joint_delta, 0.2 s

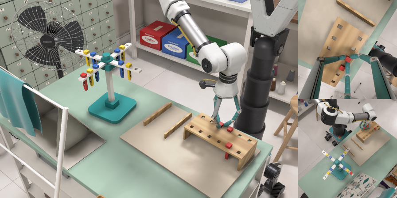R joints 94 7 -117 88 -85 64 74, 439 100 88, 0 0 -100, -100 -9 0, 18, tips 0 -13 200, 15 9 199, -14 8 200. Torso joints 512. Base. Camera 1234 598 907, -52 -60 -61, -74 67 -2

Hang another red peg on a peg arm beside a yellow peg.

R501500500501501501500485t500505498i494496498m507496497 B500500500
